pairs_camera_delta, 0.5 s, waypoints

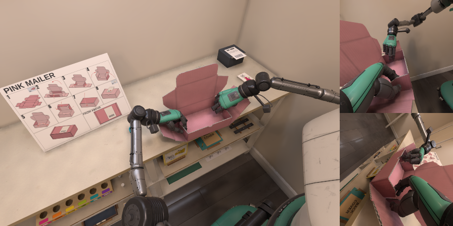R 239 -21 824, -12 27 96, -93 32 -21, 23, tips 15 28 124, 24 66 125, 7 66 125, -10 41 64, -22 38 59. L 55 74 759, 48 65 59, -76 64 -9, 0, tips 16 -41 123, 24 -52 125, 7 -53 125, -10 -43 56, -22 -42 51. Base. Camera 678, -5 -63 -77

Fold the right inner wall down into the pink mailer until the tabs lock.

R: position x=+22 y=-39 z=-64 rotation rx=-6.3 ry=+0.0 rz=+4.2 grip=+39 thumb thumb_x=+0 thumb_y=-21 thumb_z=+0 index index_x=+0 index_y=+21 index_z=+0 middle middle_x=-1 middle_y=+21 middle_z=+0 ring ring_x=+0 ring_y=+0 ring_z=+1 little little_x=+0 little_y=+0 little_z=+1 | L: position x=+0 y=+1 z=+1 rotation rx=-0.3 ry=+0.2 rz=-0.1 grip=+1 thumb thumb_x=+3 thumb_y=-23 thumb_z=-10 index index_x=-4 index_y=+13 index_z=-6 middle middle_x=-2 middle_y=+16 middle_z=-9 ring ring_x=+0 ring_y=+0 ring_z=+0 little little_x=+0 little_y=+0 little_z=+0 | base forward=+0 left=+0 turn_left=+0.0
